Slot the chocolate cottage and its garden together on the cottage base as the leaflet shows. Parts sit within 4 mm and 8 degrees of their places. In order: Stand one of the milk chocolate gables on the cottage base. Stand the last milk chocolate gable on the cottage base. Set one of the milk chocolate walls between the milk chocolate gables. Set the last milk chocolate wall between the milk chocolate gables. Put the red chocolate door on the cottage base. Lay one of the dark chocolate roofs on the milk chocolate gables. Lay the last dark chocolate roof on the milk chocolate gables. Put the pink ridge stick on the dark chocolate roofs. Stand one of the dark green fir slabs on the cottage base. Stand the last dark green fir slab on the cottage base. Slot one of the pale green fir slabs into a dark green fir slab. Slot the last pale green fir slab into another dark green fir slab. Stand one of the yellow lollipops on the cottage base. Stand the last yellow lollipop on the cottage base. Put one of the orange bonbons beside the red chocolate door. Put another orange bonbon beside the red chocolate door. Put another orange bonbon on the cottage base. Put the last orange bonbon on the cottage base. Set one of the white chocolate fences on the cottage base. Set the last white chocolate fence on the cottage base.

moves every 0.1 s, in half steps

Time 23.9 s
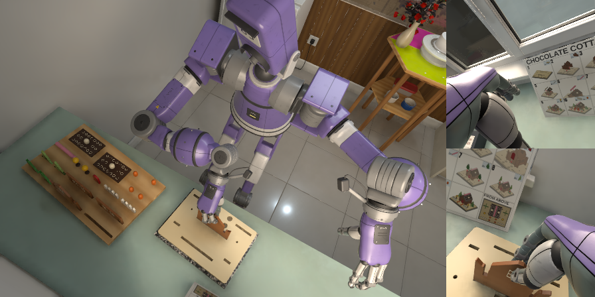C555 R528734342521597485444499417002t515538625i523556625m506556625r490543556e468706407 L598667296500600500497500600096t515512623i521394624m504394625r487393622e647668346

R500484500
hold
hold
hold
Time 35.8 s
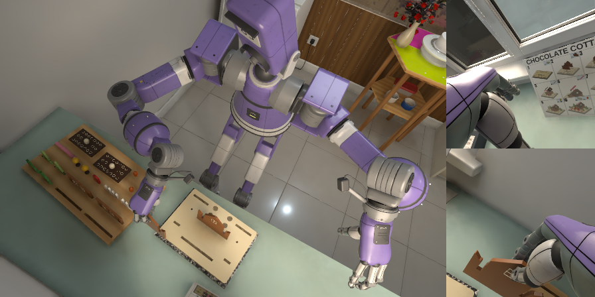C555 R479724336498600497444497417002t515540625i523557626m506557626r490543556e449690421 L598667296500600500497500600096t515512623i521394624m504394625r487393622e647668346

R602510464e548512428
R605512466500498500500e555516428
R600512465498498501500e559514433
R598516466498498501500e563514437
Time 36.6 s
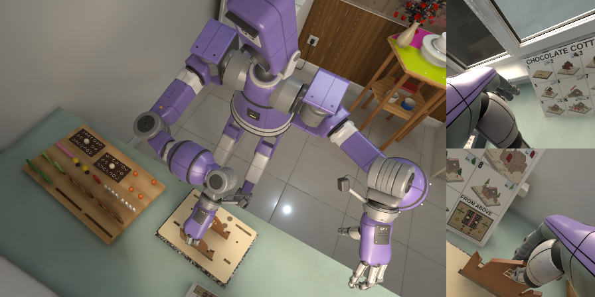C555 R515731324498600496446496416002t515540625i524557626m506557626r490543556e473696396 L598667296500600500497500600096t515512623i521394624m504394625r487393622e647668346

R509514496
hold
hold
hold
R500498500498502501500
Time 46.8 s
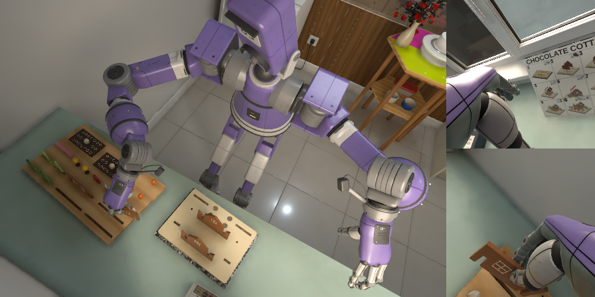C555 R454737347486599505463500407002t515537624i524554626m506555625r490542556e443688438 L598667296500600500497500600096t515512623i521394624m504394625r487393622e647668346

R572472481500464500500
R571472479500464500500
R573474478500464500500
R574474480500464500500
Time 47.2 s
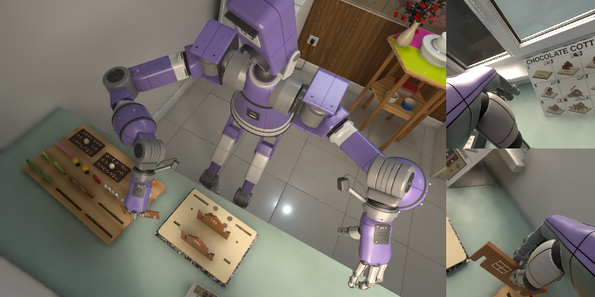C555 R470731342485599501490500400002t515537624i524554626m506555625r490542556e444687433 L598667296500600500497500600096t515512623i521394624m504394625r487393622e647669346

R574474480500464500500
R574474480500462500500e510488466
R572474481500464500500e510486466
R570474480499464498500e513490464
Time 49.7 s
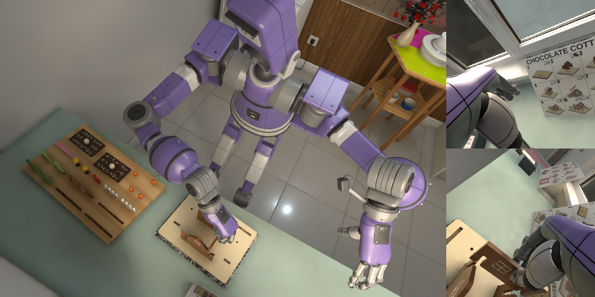C555 R532727325492599485582498443002t515537624i524554626m506555625r490542556e465688399 L598667296500600500497500600096t515512623i521394624m504394625r487393622e647668346

hold
R500512500
R500526500
R500536500503500501500
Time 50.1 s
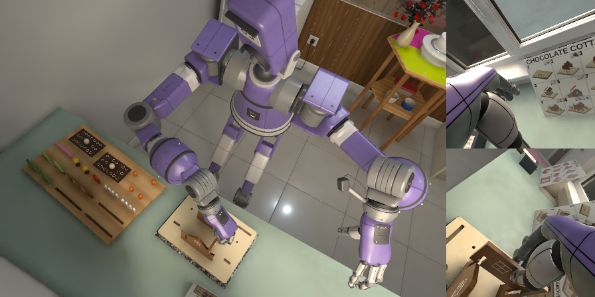C555 R532731325492599485582498443002t515537624i524554626m506555625r490542556e466689399 L598667296500600500497500600096t515512623i521394624m504394625r487393622e647668346

R500536500
R500534500
R500528500
R500516500
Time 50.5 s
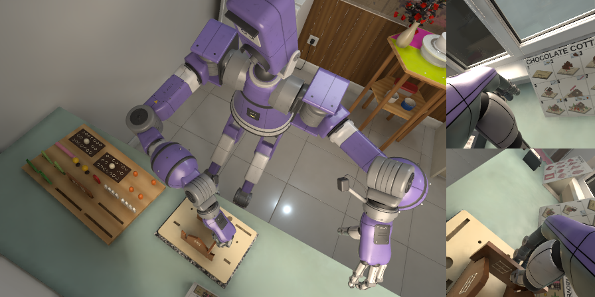C555 R532738325491599486582499443002t515537624i524554626m506555625r490542556e467693400 L598667296500600500497500600096t515512623i521394624m504394625r487393622e647668346

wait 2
R501500502
R500504500
R500508500
R500510500
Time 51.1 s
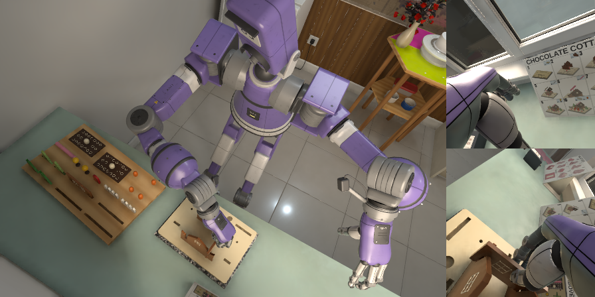C555 R532739325491599486582499443002t515537624i524554626m506555625r490542556e467694400 L598667296500600500497500600096t515512623i521394624m504394625r487393622e647668346

R500510500
R500510500
R500510500
R500512500
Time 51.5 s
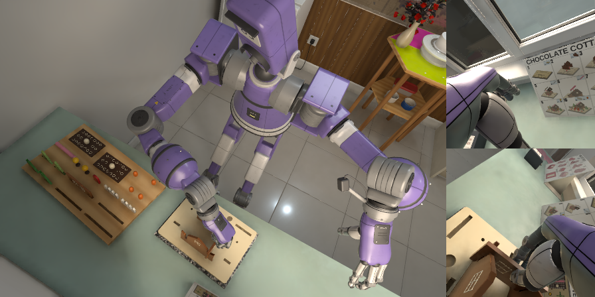C555 R532741325491599486582499443002t515537624i524554626m506555625r490542556e467695400 L598667296500600500497500600096t515512623i521394624m504394625r487393622e647668346

R500512500
R500510500
R500510500
R501510502
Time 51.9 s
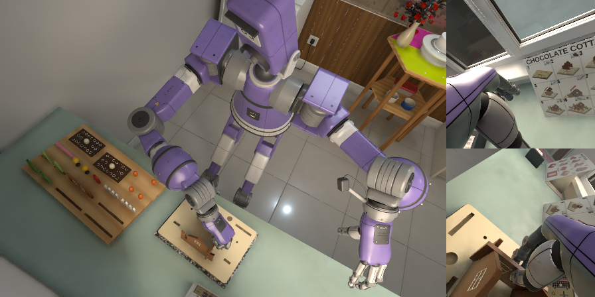C555 R532744325491599486582499443002t515537624i524554626m506555625r490542556e468696401 L598667296500600500497500600096t515512623i521394624m504394625r487393622e647668346

R501510502
R500510500497500499500
R500510500
R500508500
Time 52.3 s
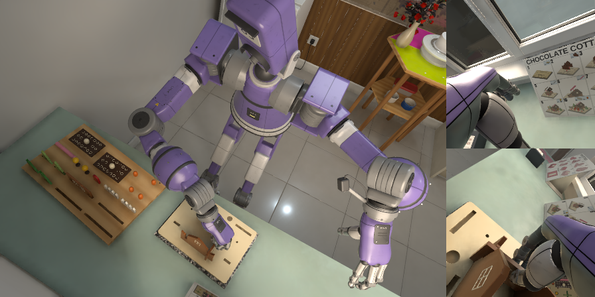C555 R532746325492599485582498443002t515537624i524554626m506555625r490542556e468698402 L598667296500600500497500600096t515512623i521394624m504394625r487393622e647668346

R500506500
R500504500
R500500500
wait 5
Rt501511496i498495498m500495498r500501500
Rt500504499i499498499m500498499r500501500
Rt500499500i500501500m500501500r500499500
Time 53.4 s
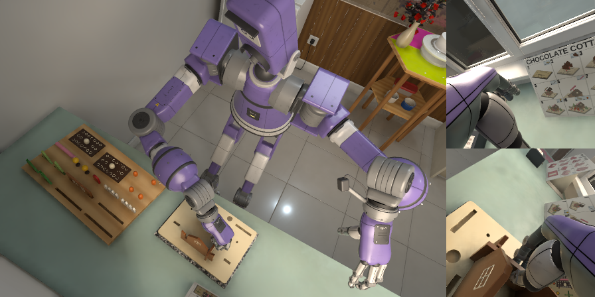C555 R532746325492598485582498443004t515536625i524555626m506555625r490543556e468698402 L598667296500600500497500600096t515512623i521394624m504394625r487393622e647668346

Rt500499500i501501500m500501500r500499500
Rt500498500i500502500m500502500
Rt500498500i500502500m500503500
Rt500496500i500504500m500504500
Rt500498500i500504500r500499503
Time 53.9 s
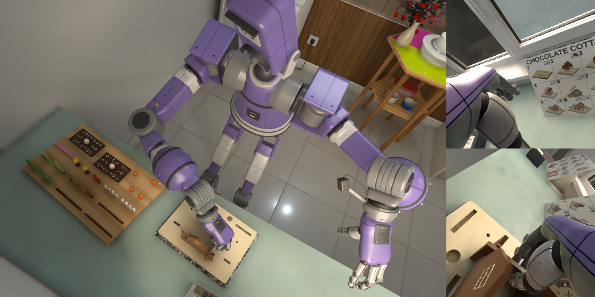C555 R532746325492599485582498443012t514532625i524559625m506559625r490542556e468698402 L598667296500600500497500600096t515512623i521394624m504394625r487393622e647668346

Rm500502500r500499505
Rr500499507
R500498500r500499506
R500486500r500499505
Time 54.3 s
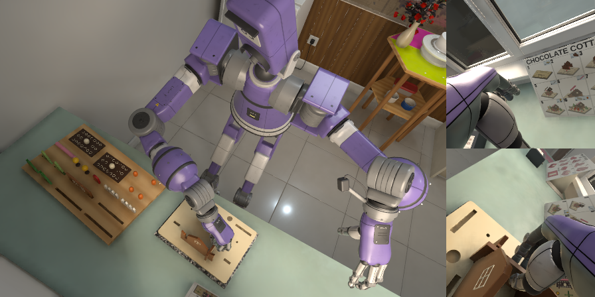C555 R532746325492599485582498443013t514532625i524561626m506561625r490540564e468698402 L598667296500600500497500600096t515512623i521394624m504394625r487393622e647668346

R500472500
R500468500
R500470500
R500482500
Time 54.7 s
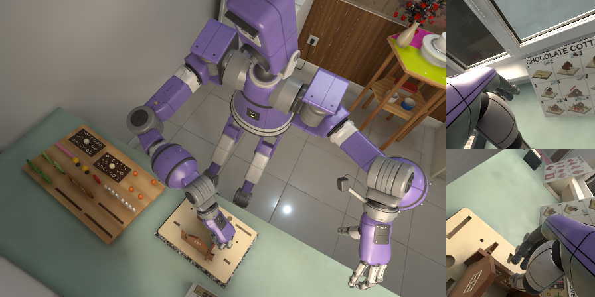C555 R532740325492598485582498443013t514532625i524561626m506561625r490540566e467695401 L598667296500600500497500600096t515512623i521394624m504394625r487393622e647668346

hold
hold
R500486500
R496468502
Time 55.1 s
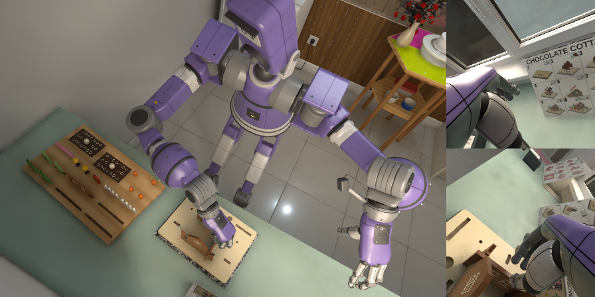C555 R532737325492599485582498443013t514532625i524561626m506561625r490540566e467694401 L598667296500600500497500600096t515512623i521394624m504394625r487393622e647668346

R482448508501506502500
R463440515501514502500
R438452523500524500500
R418470532498532501500
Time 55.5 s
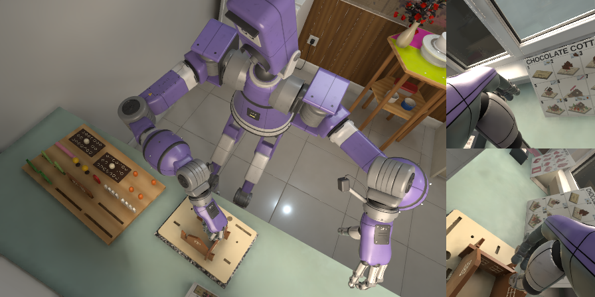C555 R521726329489598486574498432013t514532625i524561626m506561625r490540566e460689405 L598667296500600500497500600096t515512623i521394624m504394625r487393622e647668346

R408490538499536503500e446488563
R402506540501536502500
R405516537501536502500
R401518538499538503500
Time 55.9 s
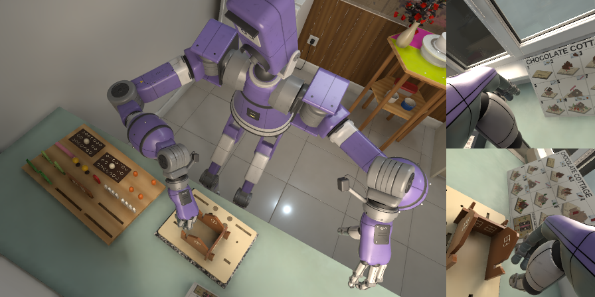C555 R500728337484598489552499415013t514532625i524561626m506561625r490540566e450688419 L598667296500600500497500600096t515512623i521394624m504394625r487393622e647668346

R405516537499536503500
R403518538501536502500
R405518537501536502500e477492566
R403518538501536502500e481490564
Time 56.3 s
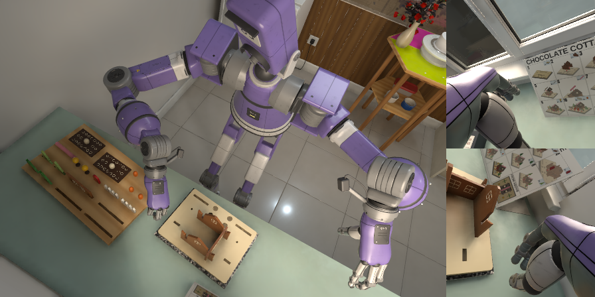C555 R481731345481598493530499405013t514532625i524561626m506561625r490540566e443688435 L598667296500600500497500600096t515512623i521394624m504394625r487393622e647668346

R406518539502536504500e485492558
R401518538500538504500e489492557
R403518538499536503500
R403518538501536502500
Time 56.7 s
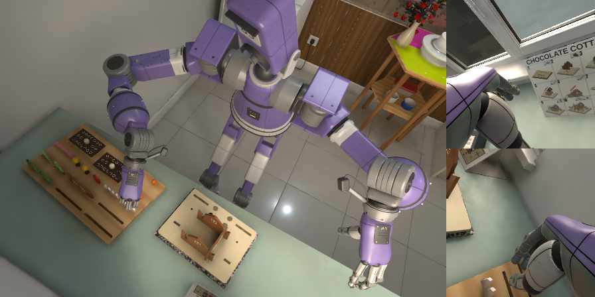C555 R457735354478598499500499400013t514532625i524561626m506561625r490540566e441686448 L598667296500600500497500600096t515512623i521394624m504394625r487393622e647668346

R403518538502538504500
R402516536502538504500
R405518537501536502500
R403518538501536502500
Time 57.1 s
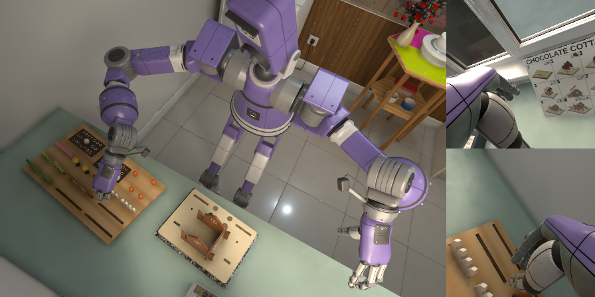C555 R436739362478597506472500404013t514532625i524561626m506561625r490540566e440685456 L598667296500600500497500600096t515512623i521394624m504394625r487393622e647668346

R401518538502538504500
R403516538502536504500e498492516
R414516533501532502500e497490510
R423512529501530502500
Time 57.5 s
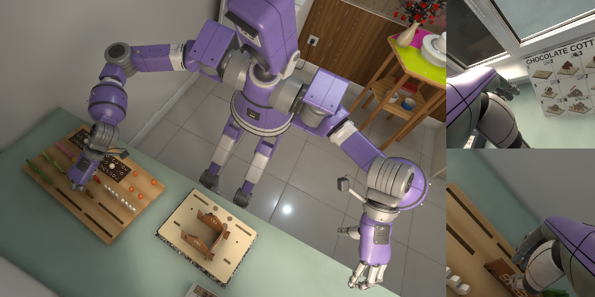C555 R416743370479597513448500415013t514532625i524561626m506561625r490540566e440684460 L598667296500600500497500600096t515512623i521394624m504394625r487393622e647668346

R446510520501520502500
R466508512501512502500
R483502507501506502500
hold
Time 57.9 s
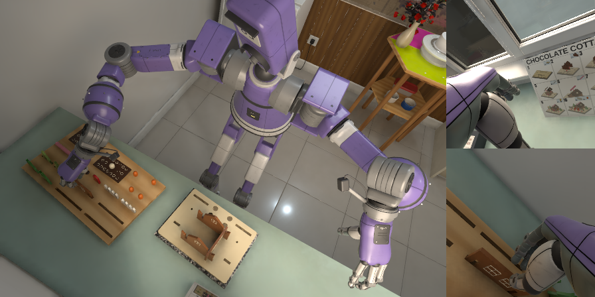C555 R409744373479597515441500419013t514532625i524561626m506561625r490540566e440684460 L598667296500600500497500600096t515512623i521394624m504394625r487393622e647668346

R500500500
hold
hold
R502508499
R502518499
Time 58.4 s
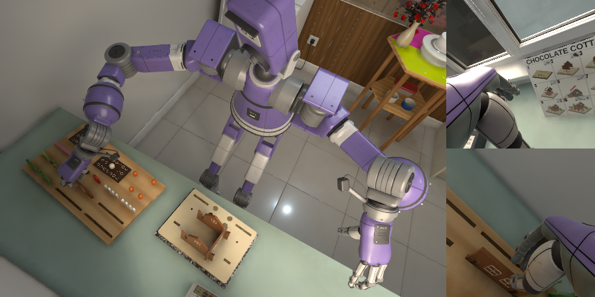C555 R410745373479597515441500419013t514532625i524561626m506561625r490540566e440684459 L598667296500600500497500600096t515512623i521394624m504394625r487393622e647668346

R502526499
R502528499
R500524500
R498516501
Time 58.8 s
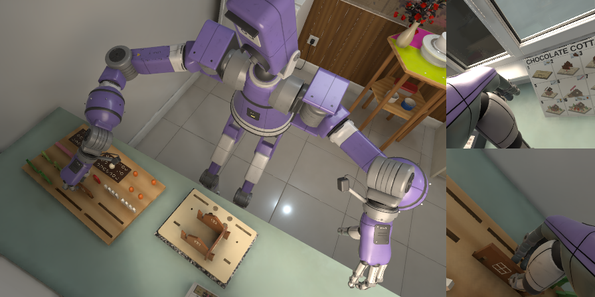C555 R410750372479597515441500419013t514532625i524561626m506561625r490540566e440687459 L598667296500600500497500600096t515512623i521394624m504394625r487393622e647668346

R500510500
hold
hold
Rt501504500i500497500m500497500
Rt501506500i500494500m500495500
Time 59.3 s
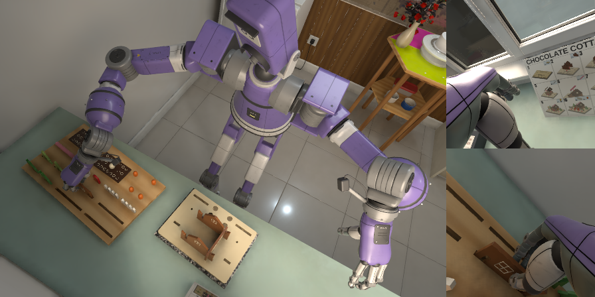C555 R410751372479597515441500419012t515533625i524560626m506560625r490540566e441687458 L598667296500600500497500600096t515512623i521394624m504394625r487393622e647668346

Rt500506500m500495500
Rt500505500i500494500m500495500
Rt500502499i499498499m500499499
Rt501507497i499497498m500498498
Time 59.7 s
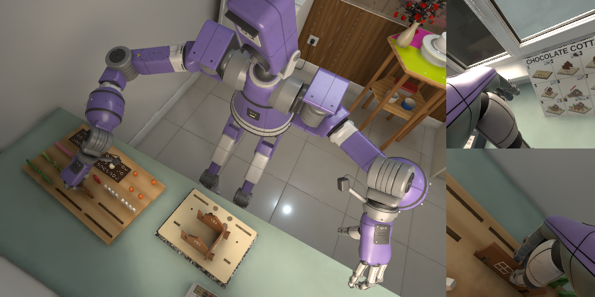C555 R410751372479597515441500419004t515536625i524555626m506556626r490540566e441687458 L598667296500600500497500600096t515512623i521394624m504394625r487393622e647668346

Rt501512495i498495497m500496497r500500497
Rt501514495i499494498m499494497
R500498500i499493498r500500497
R500488500r500500497
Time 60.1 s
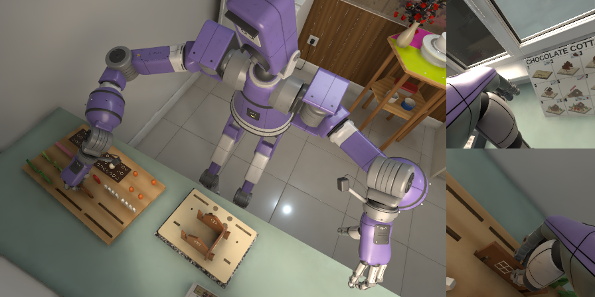C555 R410751372479597515441500419002t515538624i524555625m506556625r490540563e441687458 L598667296500600500497500600096t515512623i521394624m504394625r487393622e647668346

R500478500
R500474500r500500497
R500476500
R500486500r500501497
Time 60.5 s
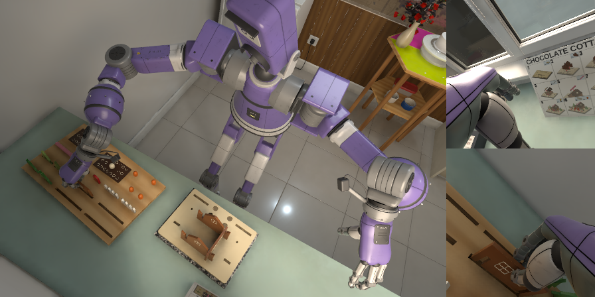C555 R410746373479597515441500419002t515538624i524555625m506556625r490540559e440685459 L598667296500600500497500600096t515512623i521394624m504394625r487393622e647668346

hold
hold
R509490496500496500500t502513496r500501499
R523480493500490500500
